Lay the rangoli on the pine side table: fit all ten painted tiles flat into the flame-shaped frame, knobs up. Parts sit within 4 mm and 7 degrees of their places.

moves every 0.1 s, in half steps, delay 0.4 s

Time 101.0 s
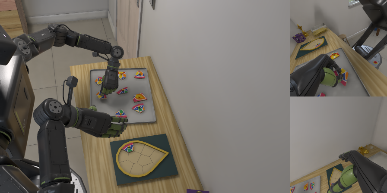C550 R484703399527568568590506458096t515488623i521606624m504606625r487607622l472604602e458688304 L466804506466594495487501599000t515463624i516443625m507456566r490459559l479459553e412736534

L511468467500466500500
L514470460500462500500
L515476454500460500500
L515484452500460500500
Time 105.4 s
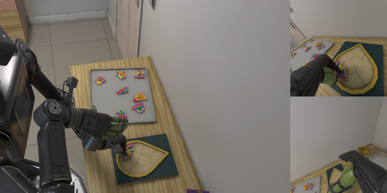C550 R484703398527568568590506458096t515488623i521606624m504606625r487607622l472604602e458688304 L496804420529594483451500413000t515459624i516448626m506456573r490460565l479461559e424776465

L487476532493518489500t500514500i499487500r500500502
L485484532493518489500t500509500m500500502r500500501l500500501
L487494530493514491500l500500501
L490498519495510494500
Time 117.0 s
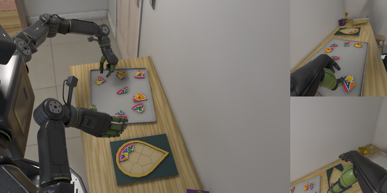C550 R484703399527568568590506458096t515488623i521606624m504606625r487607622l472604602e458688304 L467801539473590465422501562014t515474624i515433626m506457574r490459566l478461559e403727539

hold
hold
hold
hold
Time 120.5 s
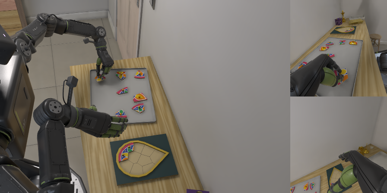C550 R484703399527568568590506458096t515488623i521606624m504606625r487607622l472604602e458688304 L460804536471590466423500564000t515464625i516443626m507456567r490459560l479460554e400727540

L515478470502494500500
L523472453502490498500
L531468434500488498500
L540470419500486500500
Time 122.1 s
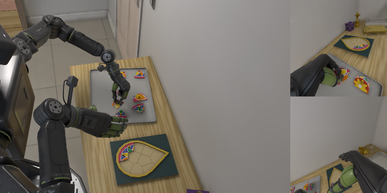C550 R484703399527568568590506458096t515488623i521606624m504606625r487607622l472604602e458688304 L488795484482590460409499540000t515464625i516443626m507456568r490459560l478460554e406728538

L547498407502486500500
L545498407500486500500
L543504413500486498500t501494498i500506498
L540508421500486498500t502493498
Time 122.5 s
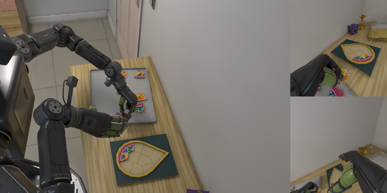C550 R484703399527568568590506458096t515488623i521606624m504606625r487607622l472604602e458688304 L498795463486589458405500531000t515464625i516443626m507456568r490459560l478460554e417735532

L533516434500488500500t502494498
L524524445500490500500m500500499e531524452
L516528462500492500500t501494498r500500499l500500499
L510526477i501506498
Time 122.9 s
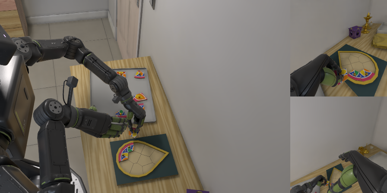C550 R484703399527568568590506458096t515488623i521606624m504606625r487607622l472604602e458688304 L508796444490590457402500522000t515464625i516443626m507456568r490459560l478460554e430743521

L505522489500498498500
L502514498
Lt500493498
hold
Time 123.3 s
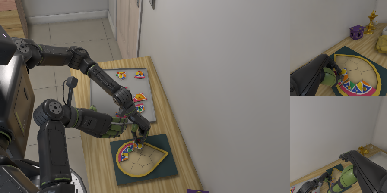C550 R484703398527568568590506458096t515488623i521606624m504606625r487607622l472604602e458688304 L513801433492589456401499515000t516464624i516444626m507456567r490459560l478460554e437748511

L498498500
hold
hold
hold
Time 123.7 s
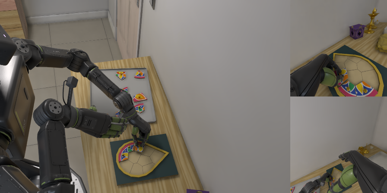C550 R484703399527568568590506458096t515488623i521606624m504606625r487607622l472604602e458688304 L514804432493589456401500515000t516464624i516444626m507456567r490459559l478460554e437751509

hold
L496498502
hold
hold
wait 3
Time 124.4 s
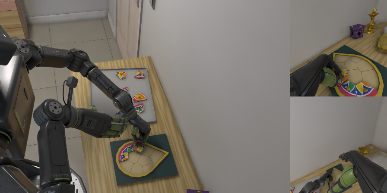C550 R484703398527568568590506458096t515488623i521606624m504606625r487607622l472604602e458688304 L514804432493590456401500515000t515464624i516444626m507456567r490459559l478460554e437751509

hold
L502500498500506504500
L506502497501510506500
L506502497500508504500
L500502500
L498502500
L498504500
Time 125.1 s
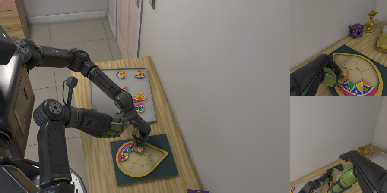C550 R484703399527568568590506458096t515488623i521606624m504606625r487607622l472604602e458688304 L514804432490589456402498518000t515464624i516444626m507456567r490459559l478460554e437750509

L498504500
L498504500
L496504502
L494506503
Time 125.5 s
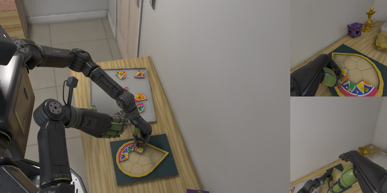C550 R484703398527568568590506458096t515488623i521606624m504606625r487607622l472604602e458688304 L515805432488589457402497520000t515464624i516444626m507456567r490459559l478460554e439749508

L494504505
L494500505
hold
hold
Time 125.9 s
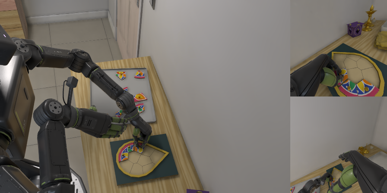C550 R484703398527568568590506458096t515488623i521606624m504606625r487607622l472604602e458688304 L514807432488589457402497520000t515464624i516444626m507456567r490459559l478460554e439750507

hold
Lt500497499i501503499
Lt500499500i500499500
Lt500502500i500498500
Lt500504500i499496500
hold
L498498500t500502500
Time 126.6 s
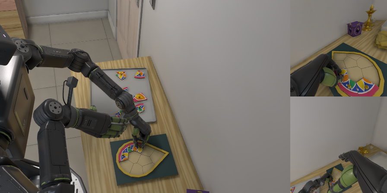C550 R484703398527568568590506458096t515488623i521606624m504606625r487607622l472604602e458688304 L514807433488589457402497520000t516464624i516443626m507456567r490459559l478460554e438750508

Lm500500502r500500502l500500502
Lt500499500
L498492500t500506500i500493500m500499503l501501503
L498484500m500499503r500500502l501501503
L500472502m500500502r500500503l501501503
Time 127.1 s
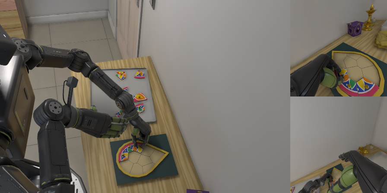C550 R484703398527568568590506458096t515488623i521606624m504606625r487607622l472604602e458688304 L514807433488589457402497520005t515468624i516440626m507456567r490459559l478460554e438750508

L501462508502504500500m499500502r500500502l500500502
L500458520504510498500m499500502r500500502l500500502
L502458536506518497500r500500502
L504468556508524495500m500500502
L508480574510528495500r500501501
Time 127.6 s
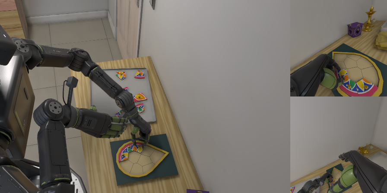C550 R484703398527568568590506458096t515488623i521606624m504606625r487607622l472604602e458688304 L514804433488589457402497520014t515473624i516433626m507456571r490459563l479461557e438749509

L507490588510528495500m500501501r500501501
L508494596509528493500
L506498598509530491500
L508500598509530491500
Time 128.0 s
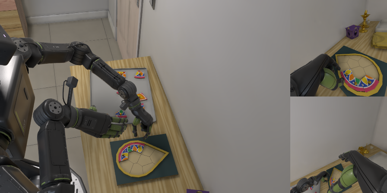C550 R484703398527568568590506458096t515488623i521606624m504606625r487607622l472604602e458688304 L515797441485591462405498532015t515474624i516433626m506456573r490459565l479461559e439743514

L508504598511530493500
L508508596511530493500
L505512590509528491500
L504514580509526491500
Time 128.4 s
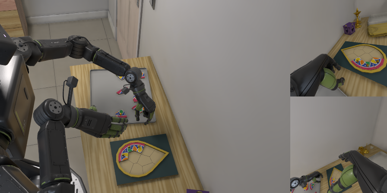C550 R484703399527568568590506458096t515488623i521606624m504606625r487607622l472604602e458688304 L517796462483595472414500551014t515474624i516432626m506457574r490460566l479461559e437739519

L503514566507524493500
L501512550506520495500
L502510534506514495500
L500506520504508498500
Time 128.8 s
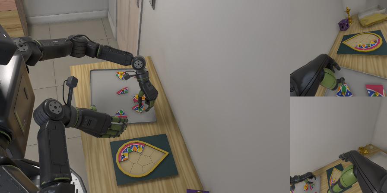C550 R484703399527568568590506458096t515488623i521606624m504606625r487607622l472604602e458688304 L519798483484597482427500568014t515474624i516432626m506457574r490460566l479461559e438738518

L499502510
L498500502502502500500
hold
hold
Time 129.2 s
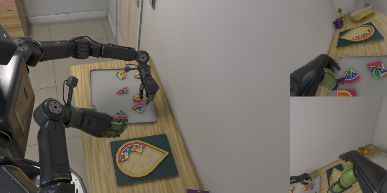C550 R484703399527568568590506458096t515488623i521606624m504606625r487607622l472604602e458688304 L520801494486598488437500577014t515474624i516432626m506457574r490460566l479461559e442737515

hold
hold
L489506491t500496500i500504500e491500509
L480514484t500495499i500505499r500500499
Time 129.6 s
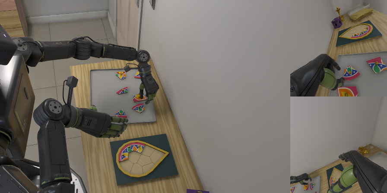C550 R484703399527568568590506458096t515488623i521606624m504606625r487607622l472604602e458688304 L520802497486598490439500579014t515474624i516432626m506457574r490460566l479461559e443737514

L474524481t500496500i500504500r499500500
L474526481t500497499i500504499
L480522486t500498500i500504500
L489514493t500497500i500505500
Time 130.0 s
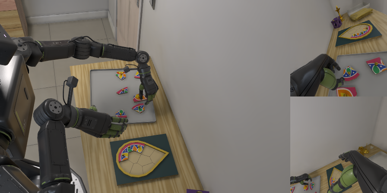C550 R484703399527568568590506458096t515488623i521606624m504606625r487607622l472604602e458688304 L519803495486598490439499579012t515472624i516434626m506457574r490460566l479461559e442737515

L494508497
Lt499497500i500505500
Lt499497500i500505500
Lt500497500i501505500
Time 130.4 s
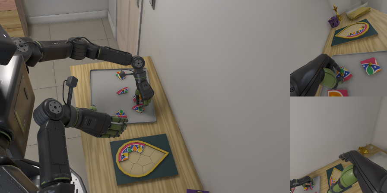C550 R484703399527568568590506458096t515488623i521606624m504606625r487607622l472604602e458688304 L514809492486598490439500579005t515468624i516439625m506457574r490460566l479461560e437740517

Lt500499500i500502499
L500496498t501495498i501506497m500500499r500500498l500500499
Lt501494498m500500497r501500497l501500497
L498494498t501493498i501507498
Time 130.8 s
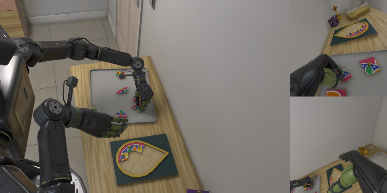C550 R484703399527568568590506458096t515488623i521606624m504606625r487607622l472604602e458688304 L514810492486598490439500579001t515466624i516444626m506457574r490460566l479461560e437741517

Lm500500497r500500497
L498490500m500500497r500500497l500500498
L498484498t501493498m500500497l500500498
L500478498m500500497r500500497l500500498
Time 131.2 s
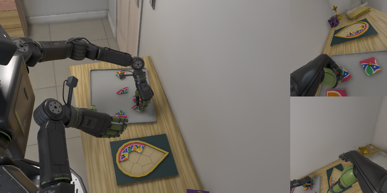C550 R484703399527568568590506458096t515488623i521606624m504606625r487607622l472604602e458688304 L514809492486598490439500579000t515466624i516445625m506457572r490460564l479461558e437741517

L498476498m500500497r500499498l500499498
L498474500m500500497
L498482500
Lm500499498r499499499l500499499
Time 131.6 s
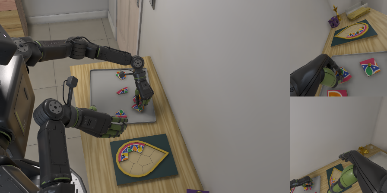C550 R484703399527568568590506458096t515488623i521606624m504606625r487607622l472604602e458688304 L514807492486598490439500579000t515465624i516445625m506456569r490460561l479461555e437740518

hold
hold
Lr500499499
hold
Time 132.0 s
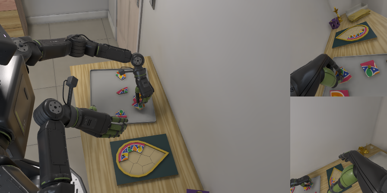C550 R484703399527568568590506458096t515488623i521606624m504606625r487607622l472604602e458688304 L514803492486598490439500579000t515465624i516445625m506456565r490459559l478459553e436738520

L500498496
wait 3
L498492496500496498500
L497484490500490498500
L494476481500480500500
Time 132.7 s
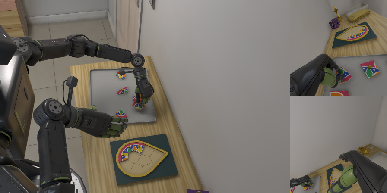C550 R484703399527568568590506458096t515488623i521606624m504606625r487607622l472604602e458688304 L514804491486598490439500579000t515465624i516445625m506455565r490458558l478459553e436738519

L493472469500470500500
L491470457500466500500
L490470447500464500500e482480522
L490476439500464500500
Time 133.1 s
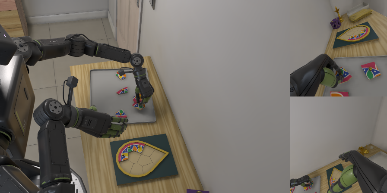C550 R484703399527568568590506458096t515488623i521606624m504606625r487607622l472604602e458688304 L514802491487599489436500577000t515465624i516445625m506455565r490458558l478459553e435738521

L489480437500462500500
L489490437498462500500
L489496437498462500500
L487498435500462500500
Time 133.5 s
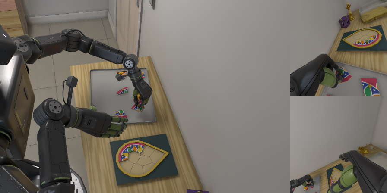C550 R484703399527568568590506458096t515488623i521606624m504606625r487607622l472604602e458688304 L513797482489599487420499559000t515465624i516445625m506455565r490458558l478459553e429735526

L489498437500462500500
L492496439500462500500
L490498439500462500500
L490498439500462500500
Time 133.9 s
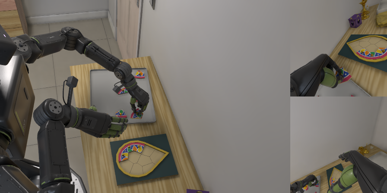C550 R484703399527568568590506458096t515488623i521606624m504606625r487607622l472604602e458688304 L511794470493599484408500539000t515465624i516445625m506455565r490458558l478459553e428735527

L489498437500462500500
L489496437500462498500
L489498437500462498500e532534438
L488498439500462500500
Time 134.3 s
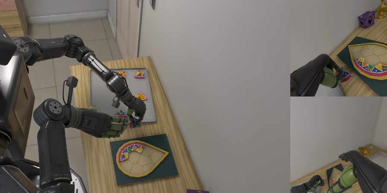C550 R484703399527568568590506458096t515488623i521606624m504606625r487607622l472604602e458688304 L509794455498599483400499508000t515465624i516445625m506455565r490458558l478459553e432742520

L487498437500462500500
L487498437500462500500
L490500439500464500500
L490498439500464500500
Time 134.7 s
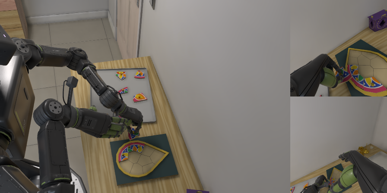C550 R484703399527568568590506458096t515488623i521606624m504606625r487607622l472604602e458688304 L507794441503598483402500479000t515465624i516445625m506455565r490458558l478459553e437751508

L488500439500464502500
L488506441500464502500e517508412
L488510447500464500500
L491516457500470498500
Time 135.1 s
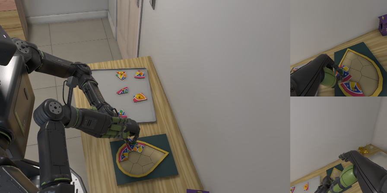C550 R484703398527568568590506458096t515488623i521606624m504606625r487607622l472604602e458688304 L505794427508598484412500453000t515465624i516445625m506455565r490458558l478459553e443757491

L492524465500476500500
L494528477500482500500
L496526484500488500500e501498476
L497520494e507492491
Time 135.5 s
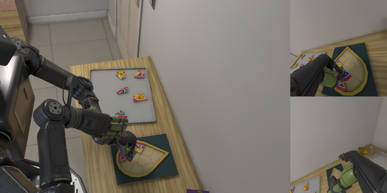C550 R484703398527568568590506458096t515488623i521606624m504606625r487607622l472604602e458688304 L503795415511598487428499431000t515465624i516445625m506455565r490458558l478459553e446760472

L498512500e508492501
L498506502
hold
hold
